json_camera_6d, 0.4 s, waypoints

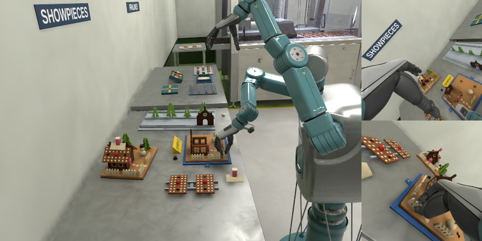R 206 148 1350, 1 93 38, -100 -1 5, 2, tips 16 39 124, 21 55 125, 4 55 125. L 180 -309 1180, 0 91 41, 95 13 -29, 96, tips 15 12 123, 21 -106 124, 4 -106 125. Base. Camera 711, -6 -92 -39
{"right": {"position": [0.206, 0.148, 1.350], "rotation": [-0.050, 0.378, -0.925, -0.999, -0.012, 0.049], "gripper": 0.002, "thumb": [0.016, 0.039, 0.124], "index": [0.021, 0.055, 0.125], "middle": [0.004, 0.055, 0.125]}, "left": {"position": [0.180, -0.309, 1.180], "rotation": [0.313, -0.387, 0.867, 0.950, 0.126, -0.287], "gripper": 0.096, "thumb": [0.015, 0.012, 0.123], "index": [0.021, -0.106, 0.124], "middle": [0.004, -0.106, 0.125]}, "base": [0.000, 0.000, 0.000]}

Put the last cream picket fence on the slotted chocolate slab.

{"right": {"position": [0.206, 0.149, 1.350], "rotation": [-0.049, 0.383, -0.922, -0.998, -0.052, 0.032], "gripper": 0.004, "thumb": [0.016, 0.037, 0.124], "index": [0.022, 0.056, 0.125], "middle": [0.004, 0.057, 0.125]}, "left": {"position": [0.180, -0.309, 1.181], "rotation": [0.308, -0.388, 0.869, 0.951, 0.116, -0.285], "gripper": 0.096, "thumb": [0.015, 0.012, 0.123], "index": [0.021, -0.106, 0.124], "middle": [0.004, -0.106, 0.125]}, "base": [0.000, 0.000, 0.000]}
